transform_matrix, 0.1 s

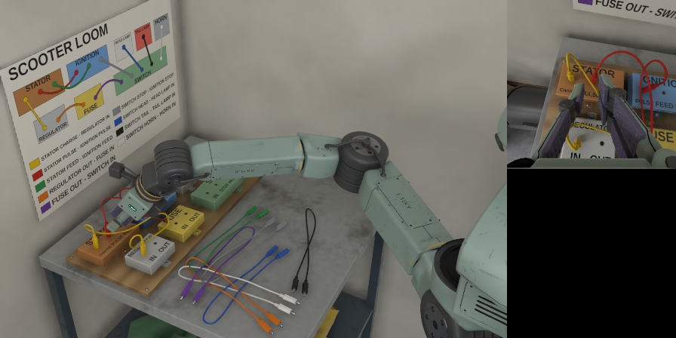R 926 127 99, 63 14 -77, 31 -95 7, 20. Base. Camera 67 708 892, 53 -64 -56, -77 -64 -1
matrix: 0.716 0.308 0.627 0.926 0.282 -0.949 0.144 0.127 0.639 0.074 -0.766 0.099; gripper: 0.020
base: 0.000 0.000 0.000

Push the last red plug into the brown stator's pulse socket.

matrix: 0.645 0.242 0.725 0.932 0.193 -0.969 0.152 0.128 0.740 0.042 -0.672 0.096
